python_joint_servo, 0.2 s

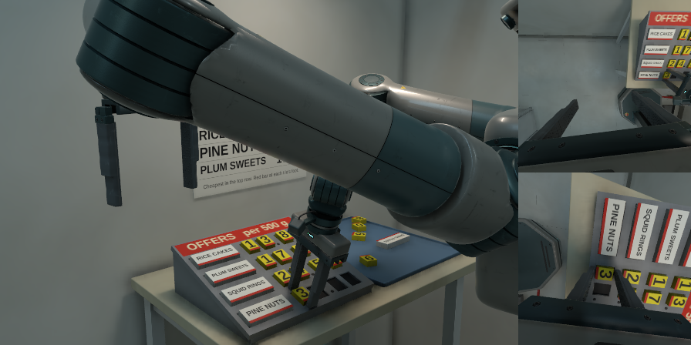R joints 104 -1 -112 117 -103 75 39, 479 76 48, 31 -5 -95, 94 -15 31, 49. L joints 145 60 -125 105 118 -98 38, 500 418 335, 0 0 -100, 0 -100 0, 128. Torso joints 625. Base. Camera -121 850 510, 67 -72 -20, -73 -68 -2
right.servo_j([1.811, -0.010, -1.955, 2.034, -1.793, 1.308, 0.673])
right.gripper.move(0.049)
left.servo_j([2.539, 1.054, -2.184, 1.833, 2.053, -1.715, 0.672])
left.gripper.move(0.128)
torso.move(0.625)
base.move(0.000, 0.000, 0.000)

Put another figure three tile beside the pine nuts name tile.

right.servo_j([1.812, -0.010, -1.954, 2.033, -1.791, 1.309, 0.672])
right.gripper.move(0.054)
